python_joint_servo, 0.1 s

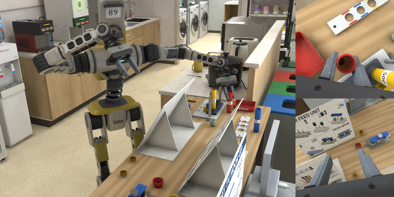R joints 109 35 -73 100 -99 81 42, 516 -68 428, 62 31 -72, 44 -90 0, 53. L joints 109 123 -113 92 -82 59 -39, 263 625 102, 51 -4 -86, -8 -100 0, 29. Torso joints 465. Base. Camera 1678 -483 804, -86 36 -37, 40 92 -4
right.servo_j([1.897, 0.603, -1.272, 1.746, -1.722, 1.417, 0.734])
right.gripper.move(0.053)
left.servo_j([1.907, 2.151, -1.965, 1.614, -1.426, 1.028, -0.684])
left.gripper.move(0.029)
torso.move(0.465)
base.move(0.000, 0.000, 0.000)

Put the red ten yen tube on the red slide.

left.servo_j([1.860, 2.162, -1.873, 1.663, -1.447, 1.063, -0.588])
left.gripper.move(0.000)
